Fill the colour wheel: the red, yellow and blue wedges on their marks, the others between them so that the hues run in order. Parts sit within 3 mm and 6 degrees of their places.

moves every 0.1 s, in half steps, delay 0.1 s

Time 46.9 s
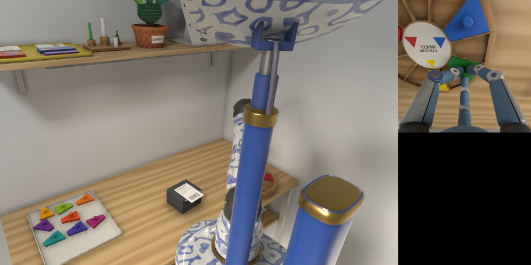C526 R560700544500600500402500482008t500490646i512507646m490506646e546587481

R500500500
hold
hold
R500500500t500507497i492495496m508496496
R500502500t500499500i499500500m501500500
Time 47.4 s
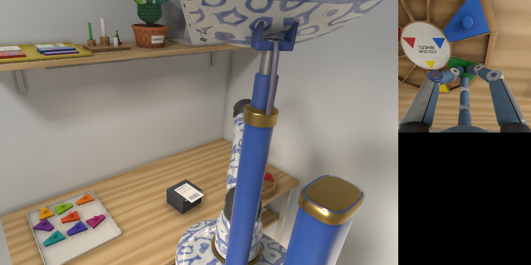C526 R560700544500600500402500482008t500489646i512507646m490506646e546587481

Ri501500500m499500500
Rt500498500i501501500m499501500
Rt500498499i501501499m498501499
R500500500t500497500i502501500m498501500
R500492500t500491500i508504500m492504500
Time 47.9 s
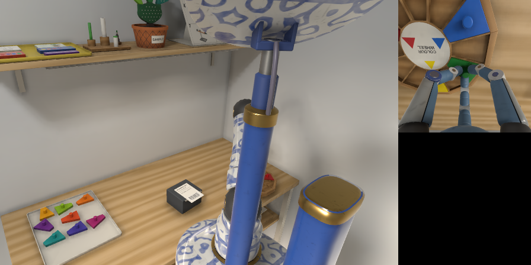C526 R560700544500600500402500482014t500486646i514508646m487507646e546587481

R498484500t500490500i508505500m492505500
R496470497t500492500i505503500
R493460495500502500500
R474462486500508500500
R448470473500514500500
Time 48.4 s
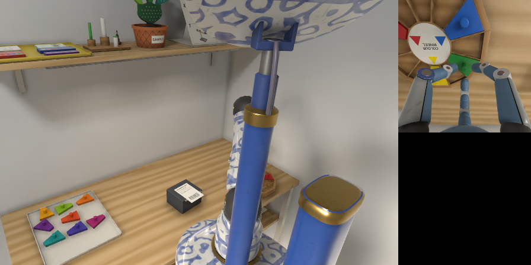C526 R557692543500600501401500485032t500476646i521512646m479512646e545582478

R420476459498520500500
R399476447498526500500e435458463
R388478441500528500500e430458458
R384480441500530500500e434462455
R384482441498530502500e438470456
